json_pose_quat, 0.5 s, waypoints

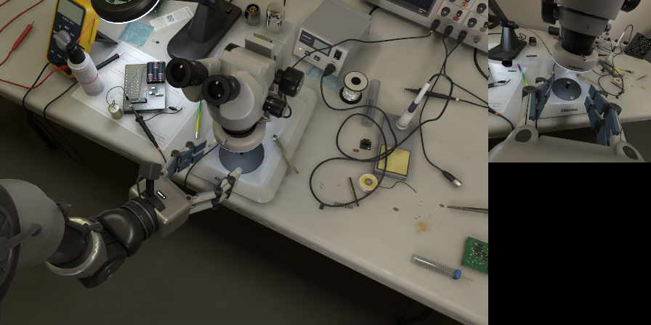R 628 132 84, 90 -23 -37, -25 -97 0, 74. Camera 375 -68 786, 37 20 -91, 46 -89 -1
{"arm": {"position": [0.628, 0.132, 0.084], "rotation": [0.070, 0.822, -0.106, 0.555], "gripper": 0.074}}

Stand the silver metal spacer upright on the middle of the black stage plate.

{"arm": {"position": [0.584, 0.144, 0.105], "rotation": [0.070, 0.844, -0.111, 0.519], "gripper": 0.089}}
